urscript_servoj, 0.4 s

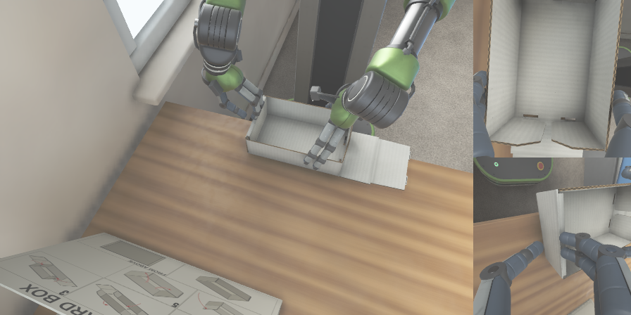R joints -10 -9 91 -12 -84 -79, 392 -125 77, 1 46 -89, -1 89 46, 21, tips 0 -20 145, 12 18 145, -12 18 145. L joints -13 4 69 26 -108 5, 391 53 56, 4 -37 -93, -100 0 -4, 126, tips 0 87 138, 12 -84 140, -12 -87 139. Torso joints 827. Base. Camera 871 96 704, -47 -27 -84, -36 93 -10
servoj([-0.1769, -0.1495, 1.5799, -0.2157, -1.4605, -1.3704]) # right
rq_move(212) # right
set_thumb([0.000, -0.020, 0.145]) # right
set_index([0.012, 0.018, 0.145]) # right
set_middle([-0.012, 0.018, 0.145]) # right
servoj([-0.2203, 0.0743, 1.2106, 0.4518, -1.8842, 0.0827]) # left
rq_move(0) # left
set_thumb([0.000, 0.087, 0.138]) # left
set_index([0.012, -0.084, 0.140]) # left
set_middle([-0.012, -0.087, 0.139]) # left
set_torso([0.827])
set_base([0.000, 0.000, 0.0000])

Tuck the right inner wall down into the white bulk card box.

servoj([-0.1855, -0.1391, 1.5405, -0.2224, -1.4418, -1.3551]) # right
rq_move(202) # right
set_thumb([0.000, -0.022, 0.145]) # right
set_index([0.012, 0.023, 0.148]) # right
set_middle([-0.012, 0.022, 0.148]) # right
servoj([-0.2185, 0.0772, 1.2095, 0.4521, -1.8883, 0.0821]) # left
set_thumb([0.000, 0.089, 0.138]) # left
set_index([0.012, -0.087, 0.138]) # left
set_middle([-0.012, -0.087, 0.138]) # left
set_torso([0.825])
set_base([0.000, 0.000, -0.0002])
